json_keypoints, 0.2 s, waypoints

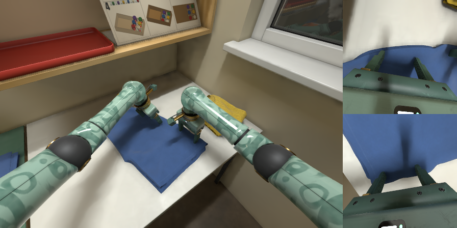R 560 -75 788, 0 -1 -100, 74 67 -1, 79. L 667 84 788, 25 -27 -93, -74 -67 0, 79. Base. Head 0 46. Camera 169 0 1322, 70 0 -72, 0 -100 0
{"right": {"points": [560.4, -73.4, 907.8, 523.5, -107.6, 788.2, 597.0, -41.6, 787.4]}, "left": {"points": [637.4, 116.7, 899.5, 630.3, 50.6, 787.9, 703.4, 117.5, 787.7]}, "base": [0.0, 0.0, 0.000], "head": [0.000, 0.800]}

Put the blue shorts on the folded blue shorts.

{"right": {"points": [561.5, -74.3, 928.2, 524.6, -108.7, 808.6, 598.1, -42.7, 807.7]}, "left": {"points": [636.9, 118.0, 917.5, 631.8, 50.0, 807.1, 704.9, 116.9, 806.9]}}
